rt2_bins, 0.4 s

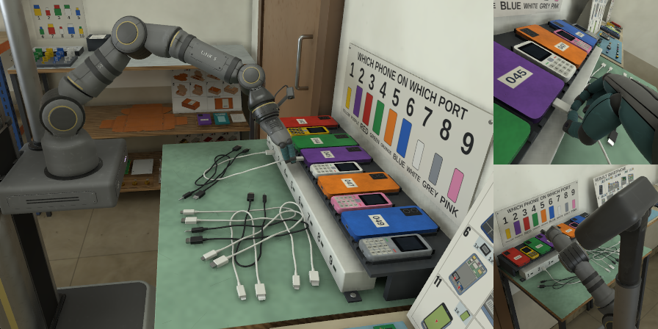R 611 -204 67, 37 0 -93, 1 -100 0, 0, tips 14 31 90, 16 44 92, 5 36 59. Base. Camera 377 -1024 502, 13 88 -46, 99 -14 1

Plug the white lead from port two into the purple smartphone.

0 128 129 128 129 127 129 255 128 129 128 128 127 128 128 128 126 128 128 128
